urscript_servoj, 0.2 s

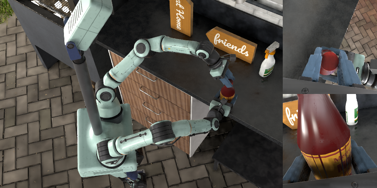R joints -6 41 2 91 105 38 34, 590 44 78, 59 78 -19, 80 -61 0, 69. L joints 1 39 45 57 134 -64 2, 586 33 204, 51 -30 -81, -51 -86 0, 32. Torso joints 334. Camera 198 -896 1564, -2 57 -82, 99 -11 -11
servoj([-0.1032, 0.7231, 0.0358, 1.5892, 1.8339, 0.6575, 0.5882]) # right
rq_move(69) # right
servoj([0.0161, 0.6791, 0.7798, 0.9964, 2.3312, -1.1152, 0.0339]) # left
rq_move(168) # left
set_torso([0.334])

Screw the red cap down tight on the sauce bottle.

servoj([-0.0990, 0.7260, 0.0375, 1.5895, 1.8418, 0.6666, 0.5819]) # right
rq_move(98) # right
servoj([0.0621, 0.7653, 0.8954, 0.8476, 2.4156, -1.2275, -0.3273]) # left
rq_move(206) # left
